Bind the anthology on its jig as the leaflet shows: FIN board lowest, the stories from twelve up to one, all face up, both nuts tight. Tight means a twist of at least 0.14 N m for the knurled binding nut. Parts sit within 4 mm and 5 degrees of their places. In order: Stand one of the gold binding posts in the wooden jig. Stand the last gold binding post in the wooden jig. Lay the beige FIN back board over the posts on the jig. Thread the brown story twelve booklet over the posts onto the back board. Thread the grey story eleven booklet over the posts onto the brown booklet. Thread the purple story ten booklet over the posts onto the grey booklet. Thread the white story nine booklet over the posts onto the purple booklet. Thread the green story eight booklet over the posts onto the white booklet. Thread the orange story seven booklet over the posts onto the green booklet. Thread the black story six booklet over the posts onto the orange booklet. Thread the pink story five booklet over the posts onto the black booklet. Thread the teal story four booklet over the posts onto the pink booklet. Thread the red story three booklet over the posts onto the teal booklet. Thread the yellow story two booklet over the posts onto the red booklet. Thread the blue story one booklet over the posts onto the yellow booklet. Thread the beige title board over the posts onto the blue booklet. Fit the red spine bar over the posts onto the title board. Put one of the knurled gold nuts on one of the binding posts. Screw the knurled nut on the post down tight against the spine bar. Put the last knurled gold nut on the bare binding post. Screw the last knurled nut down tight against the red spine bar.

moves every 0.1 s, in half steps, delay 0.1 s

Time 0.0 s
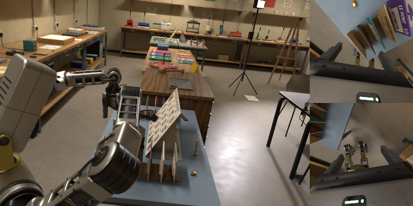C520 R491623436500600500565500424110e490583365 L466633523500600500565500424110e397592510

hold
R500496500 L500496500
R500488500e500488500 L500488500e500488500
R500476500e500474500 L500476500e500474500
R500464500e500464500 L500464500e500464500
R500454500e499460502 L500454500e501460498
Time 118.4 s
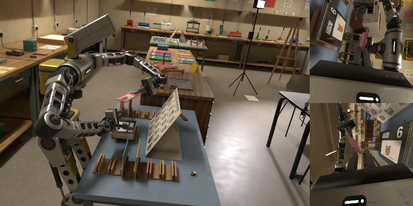C520 R471644583526501597524597493022e416620475 L485631621429532437456410503004e469592697

R521462566501466480500
R515472569499476486500
R507488563498490494500
R501496546
R500498530
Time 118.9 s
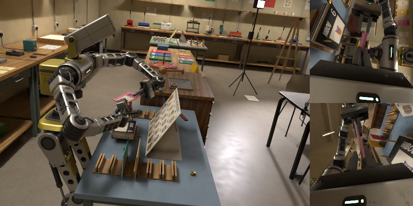C520 R476636600501499600538593500022e437624485 L484633617432529433462408499004e469594698

R501500516
hold
R500500500
hold
R500500500500500500478
hold
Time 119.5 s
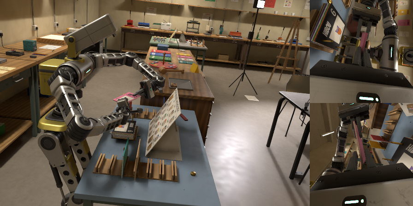C520 R476636604502499600538593500022e440625487 L484633617432529433462408499004e469594698

hold
hold
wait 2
R500500500500500500500 L500500500500500500526
hold
hold
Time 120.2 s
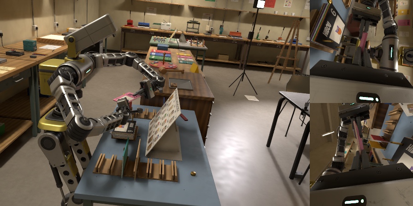C520 R476636604501499600538592501004e440625487 L484633617432529433462408499004e469594698

hold
L504498504
L519492517
R498502496502502502500 L532488530
R495508486503510508500 L534486533
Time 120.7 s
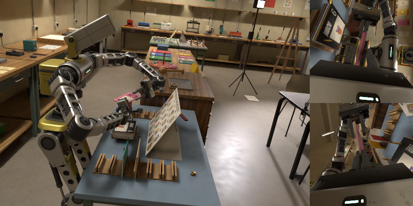C520 R476636604501499600538592500004e440625487 L486632619432529433462408499030e469594698

R492514473503520512500 L528488528
R487520459507530519500 L515492515
R486524449508536523500e408514469
R484526447508538525500e404510475
R484528451506536523500e407510483
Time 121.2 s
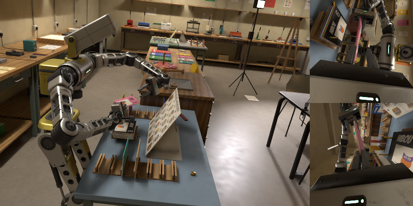C520 R473641595524496597524597498004e424628481 L492629625432529433462408499030e470593697

R485530455507532521500e410512491
R487530457507532521500e412512500
R487532461507528519500e419512504
R490540471505520512500e443514508
R495542484504512506500e469516510
